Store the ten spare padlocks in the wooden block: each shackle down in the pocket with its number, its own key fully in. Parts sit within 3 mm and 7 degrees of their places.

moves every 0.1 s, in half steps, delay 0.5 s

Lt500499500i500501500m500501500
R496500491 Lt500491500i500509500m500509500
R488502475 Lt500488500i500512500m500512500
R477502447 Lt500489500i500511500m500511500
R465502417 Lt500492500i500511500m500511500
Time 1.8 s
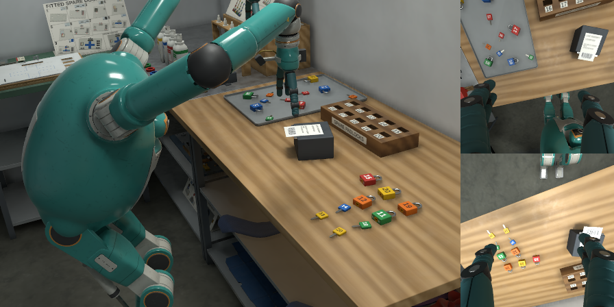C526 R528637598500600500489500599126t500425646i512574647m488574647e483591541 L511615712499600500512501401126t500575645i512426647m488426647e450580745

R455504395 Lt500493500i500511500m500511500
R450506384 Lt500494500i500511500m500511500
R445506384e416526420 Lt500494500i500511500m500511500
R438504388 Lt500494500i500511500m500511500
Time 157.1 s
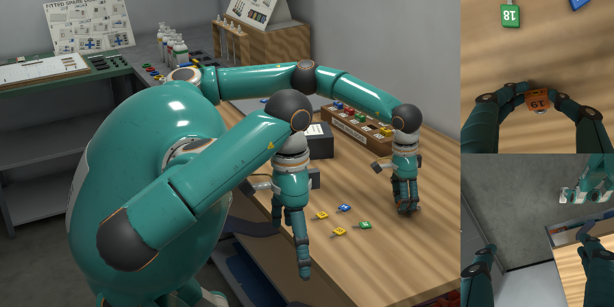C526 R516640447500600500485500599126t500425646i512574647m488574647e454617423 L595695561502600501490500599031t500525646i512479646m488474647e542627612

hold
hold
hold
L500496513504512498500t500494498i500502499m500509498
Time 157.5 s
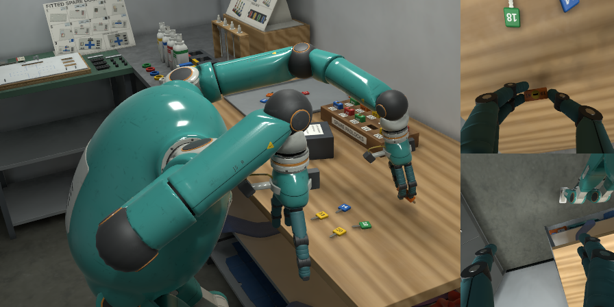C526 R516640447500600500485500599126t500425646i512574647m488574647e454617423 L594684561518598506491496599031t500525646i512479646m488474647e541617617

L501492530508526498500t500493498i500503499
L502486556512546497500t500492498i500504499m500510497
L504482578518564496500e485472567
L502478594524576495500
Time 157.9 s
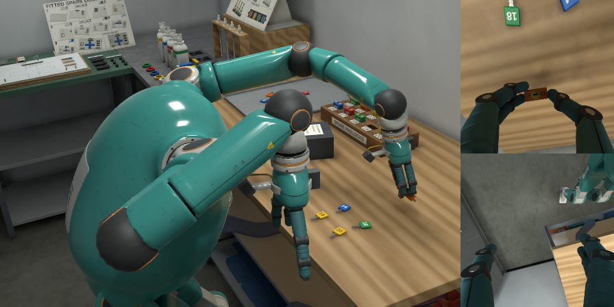C526 R516640447500600500485500599126t500425646i512574647m488574647e454617423 L594684562518598506490496599031t500525646i512479646m488474647e541616617

L501474601527582496500m500511497
L502474603530584497500
L502474603532584498500
L503476605535584499500
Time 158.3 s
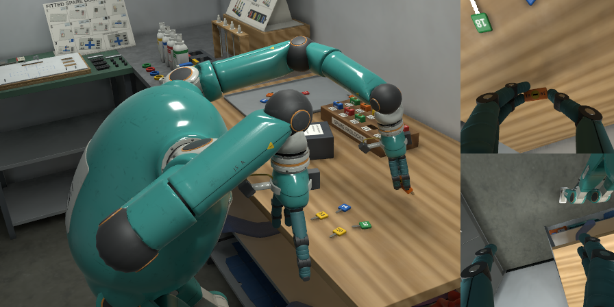C526 R516640447500600500485500599126t500425646i512574647m488574647e454617423 L595682571522597508516489598029t500524645i512482645m488474647e540614624

L503476605538582500500
L502474603538582502500
L504474602538580502500e449482561
L503476605543580502500e446482559
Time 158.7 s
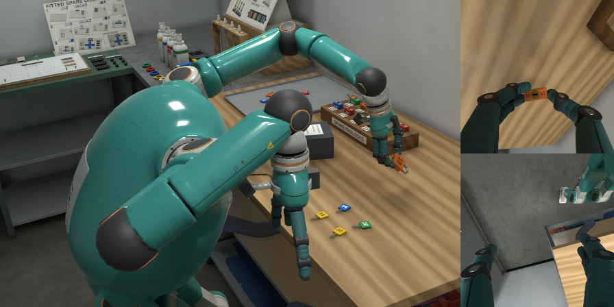C526 R516640447500600500485500599126t500425646i512574647m488574647e454617423 L596676596532594512574467559028t500523645i512482645m488474647e532607646

L503474605546580503500e445490557
L505474604546578505500e446490550
L502476603547576506500
L502474603549576506500
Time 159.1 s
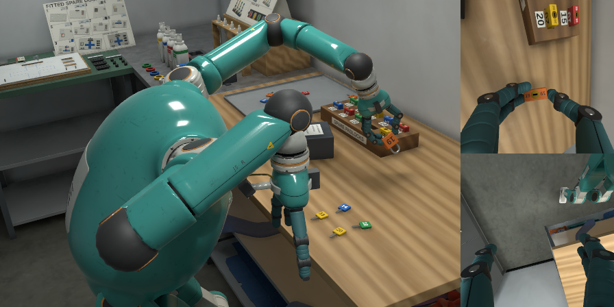C526 R516640447500600500485500599126t500425646i512574647m488574647e454617423 L596671616539591516592460503028t500523645i512482645m488474647e525605658

L502478603549574506500
L501490592546564505500
L503504576540554505500
L502526550529536504500
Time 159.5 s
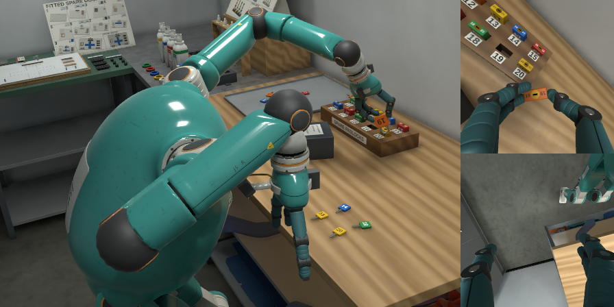C526 R516640447500600500485500599126t500425646i512574647m488574647e454617423 L598665642548586520571476433028t500523645i512483645m488474647e510602673

L502540528516520501500
L501538511507510501500e501506502
L499524503
L499510498
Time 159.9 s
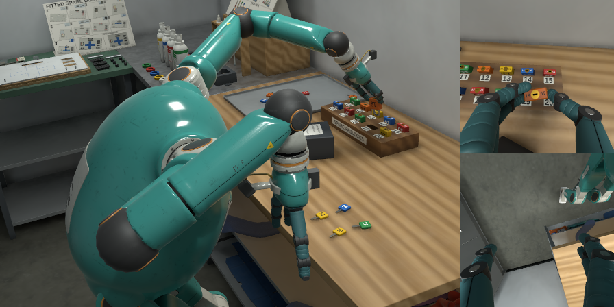C526 R516640447500600500485500599126t500425646i512574647m488574647e454617423 L598663661554581523534504406028t500523645i512483645m488474647e502603679

hold
hold
hold
hold
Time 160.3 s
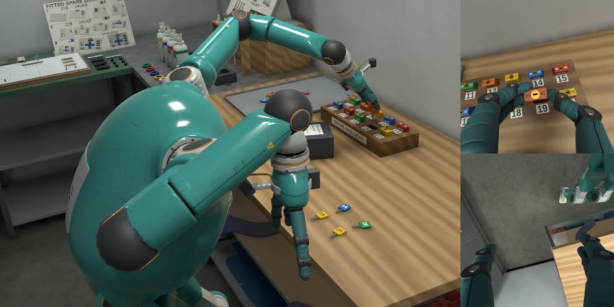C526 R516640447500600500485500599126t500425646i512574647m488574647e454617423 L598670666556579524520515403028t500523645i512483645m488474647e500606681

L499508498500498504500
L501518497501498506500
L501530497503498505500
L501536497502498504500
L500530500
L500522500
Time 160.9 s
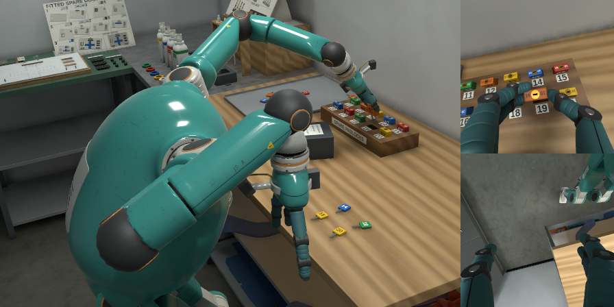C526 R516640447500600500485500599126t500425646i512574647m488574647e454617423 L598671666556580524521515403028t500523645i512483645m488474647e501606681

L499510498
hold
hold
hold
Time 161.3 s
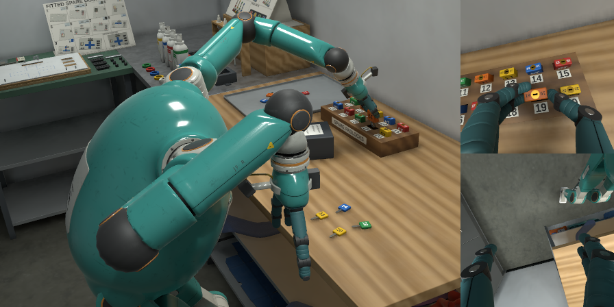C526 R516640447500600500485500599126t500425646i512574647m488574647e454617423 L598677666552581526521516404028t500523645i512483645m488474647e503608680

hold
L500502500
L501504502502504499500
L501508502
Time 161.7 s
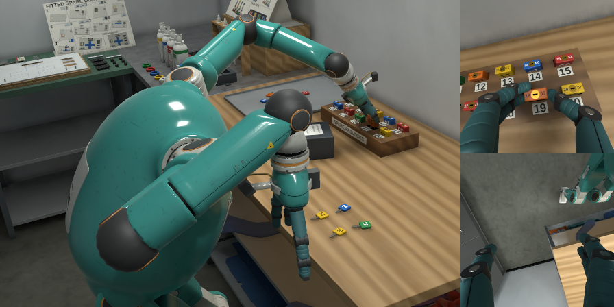C526 R516640447500600500485500599126t500425646i512574647m488574647e454617423 L598680665552581526521516404028t500523645i512483645m488474647e504609680

L498510501
L499510498
L500508500
L500510500
L500510500
L498510501
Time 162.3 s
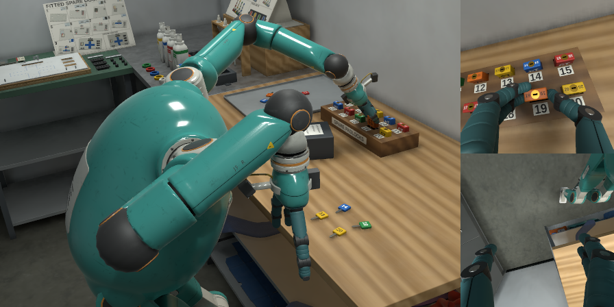C526 R516640447500600500485500599126t500425646i512574647m488574647e454617423 L598681666553581525520517404028t500523645i512483645m488474647e504609680

L498510501
L500510500
L501510502
L501506502
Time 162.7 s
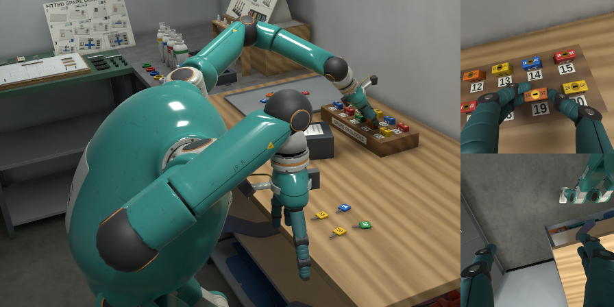C526 R516640447500600500485500599126t500425646i512574647m488574647e454617423 L598683666553581525520517403028t500524646i512483645m488475647e504610680

hold
hold
L500500500500500500500
hold
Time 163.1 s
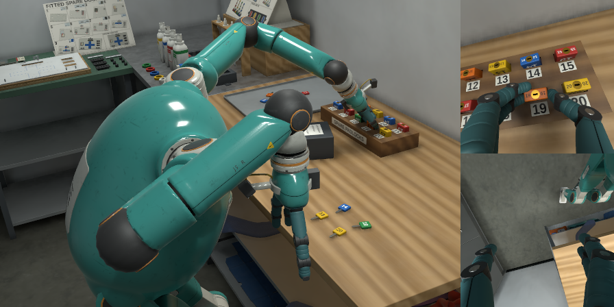C526 R516640447500600500485500599126t500425646i512574647m488574647e454617423 L598685666553581525520517403028t500523645i512483645m488474647e505611680

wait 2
Lt500496499m500506499
Lt500499500m500501500
Lt500501500i500499500m500499500
Lt500503500i500497500m500498500
Lt500504500i500495500m500497500
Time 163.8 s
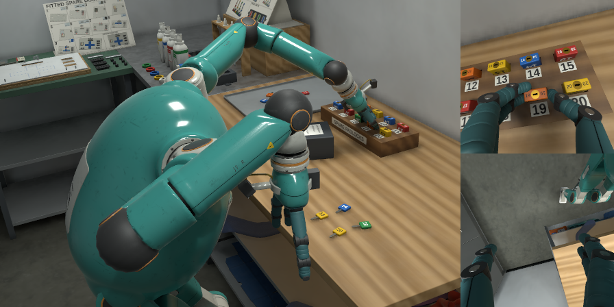C526 R516640447500600500485500599126t500425646i512574647m488574647e454617423 L598685666553581525520517403028t500523645i512483645m488474647e504611680

Lt500505500i500492500m500496499
Lt500506500i500492501m500498499
Lm500501499
Lt500505500
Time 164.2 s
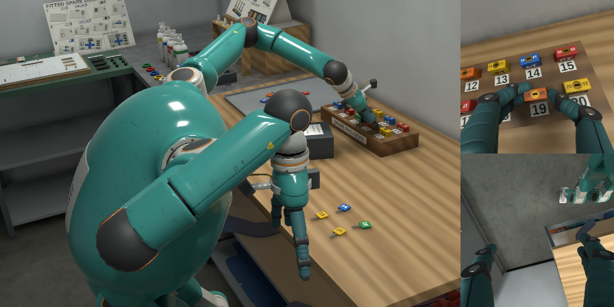C526 R516640447500600500485500599126t500425646i512574647m488574647e454617423 L598685666553581525520517403030t500525645i512482645m488472648e504611680

hold
Li500499500
Lt500503501
L497494499501500502500i500499500
